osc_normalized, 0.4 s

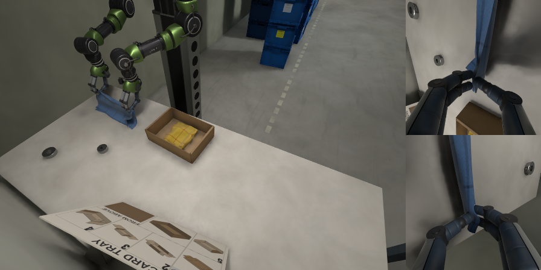R 425 -132 91, 50 0 -86, 86 1 50, 0, tips 0 -7 143, 12 7 145, -12 7 145. L 425 115 90, 50 0 -87, -87 -1 -50, 0, tips 0 9 143, 12 -8 145, -12 -8 145. Base. Camera 798 816 693, -54 -38 -76, -56 83 -2

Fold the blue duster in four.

[-0.200, -0.001, -0.177, 0.000, 0.000, 0.000, 1.00, 0.000, 0.000, 0.000, 0.000, 0.000, 0.000, 0.000, 0.000, 0.000, -0.200, -0.002, -0.176, 0.000, 0.000, 0.000, 0.99, 0.000, 0.000, 0.000, 0.000, 0.000, 0.000, 0.000, 0.000, 0.000, 0.000, 0.000, 0.000]
